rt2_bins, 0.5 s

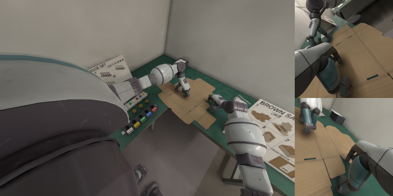R 811 54 809, 13 11 -99, 76 63 17, 32, tips 24 22 136, 24 95 138, 8 54 93. L 733 290 805, 0 0 -100, 0 100 0, 32, tips 24 -22 136, 24 -94 137, 8 -55 93. Base. Camera 109 55 1514, 40 46 -80, 75 -66 0

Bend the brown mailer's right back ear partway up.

0 129 134 138 128 128 128 187 128 128 128 128 128 128 128 128 128 128 128 128 128 128 128 184 128 128 128 128 127 129 128 128 128 128 128 128
